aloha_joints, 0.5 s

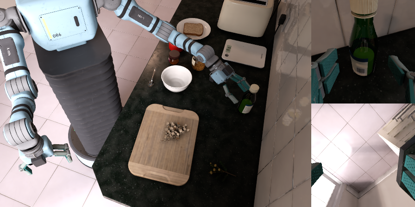R joints 69 0 46 0 -115 0, 552 -212 116, 0 0 -100, 0 100 0, 120. L joints 23 47 69 32 -36 13, 559 590 84, 82 35 -45, 39 -92 0, 82. Torso joints 388. Camera 993 -17 915, -53 25 -81, 42 91 0
[0.405, 0.827, 1.203, 0.555, -0.625, 0.219, 0.69, 1.213, 0.000, 0.801, -0.001, -2.013, 0.000, 1.00, 0.388]

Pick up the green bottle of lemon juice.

[0.750, 0.681, 0.648, 0.729, -0.437, -0.283, 0.62, 1.213, 0.000, 0.800, 0.000, -2.014, 0.000, 1.00, 0.388]
